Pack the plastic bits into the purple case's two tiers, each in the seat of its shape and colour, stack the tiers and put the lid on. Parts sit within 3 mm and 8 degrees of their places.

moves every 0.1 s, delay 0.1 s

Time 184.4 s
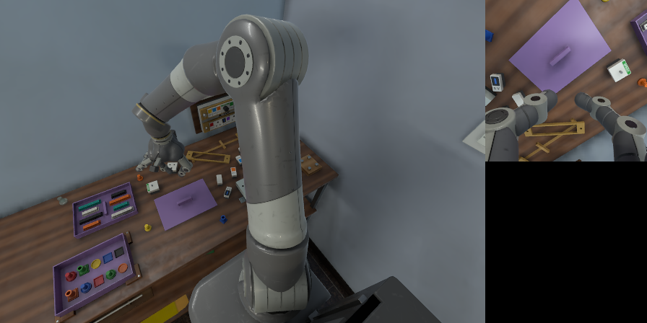C550 R430660378496600505402495520022t500476676i530624657m500522678r470624657e502538330

R450500523500493501500
R450502523500493500500
R450504523500493500500
R451508522500493501500e469536525
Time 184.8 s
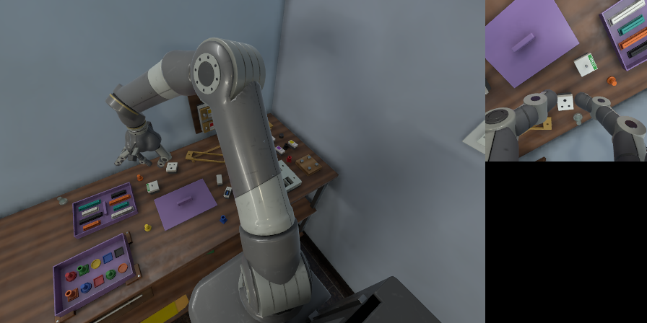C550 R408661389496600503401496510022t500476676i530624657m500522678r470624657e489551342

R452513522500493501500e467539523
R455520522500492501500
R458528520500492501500
R464537516500493501500
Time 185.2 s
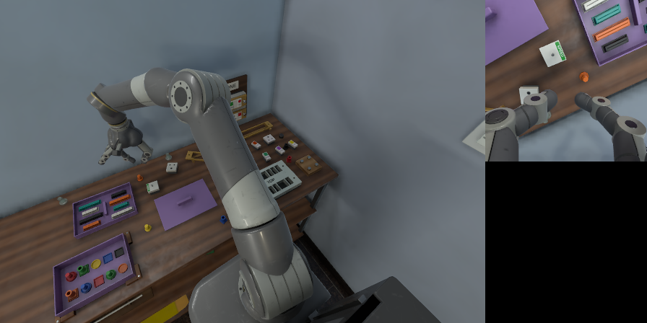C550 R388670398496600501400496499022t500476676i530624657m500522678r470624657e473570351

R472543514500493501500
R481543509500494501500
R489540506501495501500
R496532503501496501500
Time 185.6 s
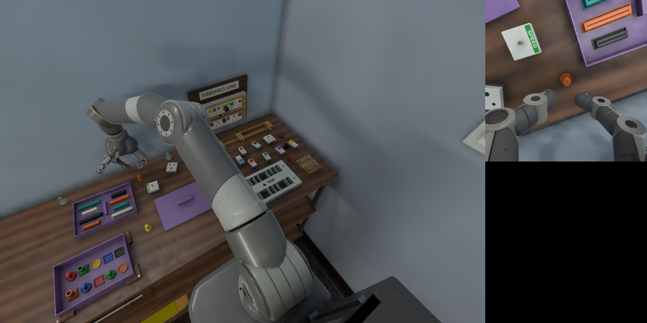C550 R379689402496600499401496489022t500476676i530624657m500522678r470624657e462588354

R499523501500497501500
R500511501500498501500
hold
hold
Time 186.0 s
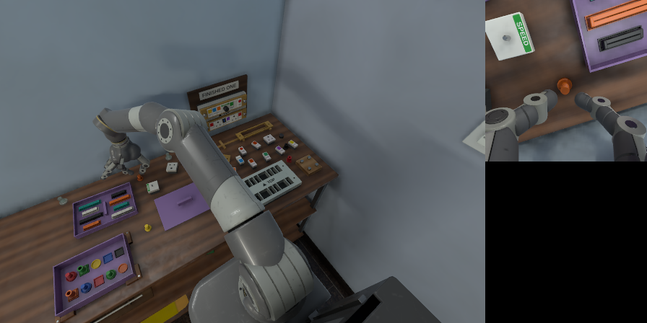C550 R379695403495600499401495486022t500476676i530624657m500522678r470624657e461592355

hold
R499507500
R499514500
R499516500
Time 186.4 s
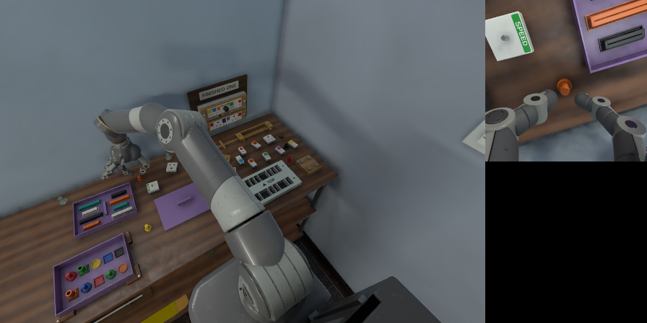C550 R378698403495600499401495486022t500476676i530624657m500522678r470624657e460594355

R500513500501500501500
R501510500
R501507500t500504500m500496500
R500504500t500505500
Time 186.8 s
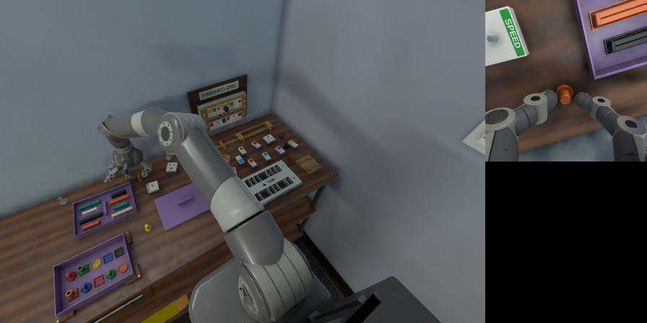C550 R378703403495600500401495486022t500477676i530624657m500521678r470624657e460596356

Rm500496500
R500500500t500505500m500496500
Rt500505500m500496500
Rt500505500m500496500
